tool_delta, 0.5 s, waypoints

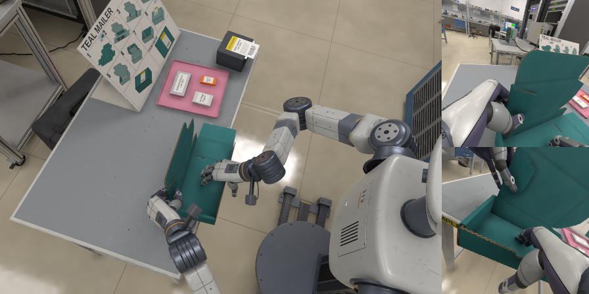R 64 972 336, -12 99 -11, -94 -7 33, 92, tips 15 -7 124, 21 100 125, 4 101 125, -13 101 122, -28 101 104. L -78 879 293, 20 64 74, 95 7 -31, 2, tips 17 -33 123, 21 -50 125, 4 -48 125, -12 -49 120, -27 -49 110. Base. Camera 994, 6 89 44, 100 -7 0

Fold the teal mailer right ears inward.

R500500500500500500499t500500500m500500500r500500500l500500500 L491508490497499484516t500511500i502487500m504487501r500486501l500484500 B500500500
